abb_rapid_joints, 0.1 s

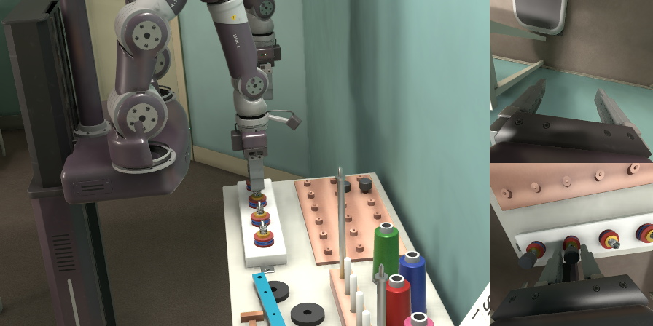R joints -13 11 19 137 0 13 -167, 288 -135 69, -1 0 -100, 0 -100 0, 35. L joints 23 8 25 112 0 35 -23, 357 315 121, 0 0 -100, 0 100 0, 94. Torso joints 669. Base. Camera 198 -1622 776, 4 91 -41, 99 -8 -7
T_ROB_R: MoveAbsJ [-13.2,11.0,19.5,136.6,-0.4,13.3,-166.7], vmax, fine, tool0;
T_ROB_R: g_MoveTo 35.1;
T_ROB_L: MoveAbsJ [22.9,8.1,24.5,112.1,-0.1,35.2,-22.9], vmax, fine, tool0;
T_ROB_L: g_MoveTo 94.0;
Set_torso [668.5];
Set_base [0.0,0.0,0.0];

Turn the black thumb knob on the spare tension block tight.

T_ROB_R: MoveAbsJ [-13.1,11.0,19.4,136.6,0.3,13.3,-167.9], vmax, fine, tool0;
Set_base [0.0,0.1,0.0];
